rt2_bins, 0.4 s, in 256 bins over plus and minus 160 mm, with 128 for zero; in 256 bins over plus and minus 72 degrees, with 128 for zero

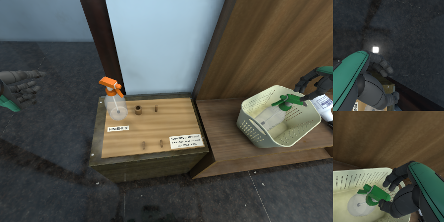R 553 -555 655, 2 1 -100, 94 -35 1, 25, tips 16 26 125, 23 67 126, 6 66 125, -10 43 56, -22 42 51. L 654 279 662, 80 -39 -45, 5 -71 70, 40, tips 15 -20 124, 23 -74 125, 6 -75 125, -10 -40 66, -22 -40 59. Base. Head -10 25. Camera 307 -16 975, 55 -16 -82, -15 -98 9

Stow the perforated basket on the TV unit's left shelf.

0 110 128 152 128 128 127 149 128 125 128 128 131 128 128 132 129 128 127 133 128 127 132 128 128 128 128 128 128 149 128 128 128 128 128 128 128 128 128 128 128 128 128 128 128 128 128 128 128 128
